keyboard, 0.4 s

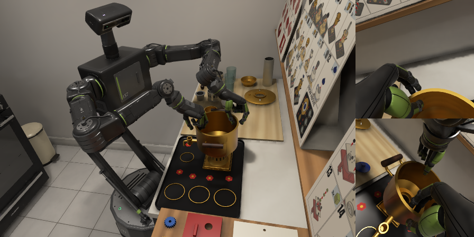R -1 623 845, 0 100 2, 100 0 0, 18, tips 15 30 124, 24 63 126, 6 63 125, -10 40 66, -21 39 60. L 168 620 850, 2 95 -33, -100 1 -2, 17, tips 15 -31 124, 24 -63 125, 6 -63 125, -10 -40 66, -21 -39 59. Base. Camera 827, -7 56 82, 99 12 0

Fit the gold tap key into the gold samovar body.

L> a1 r20
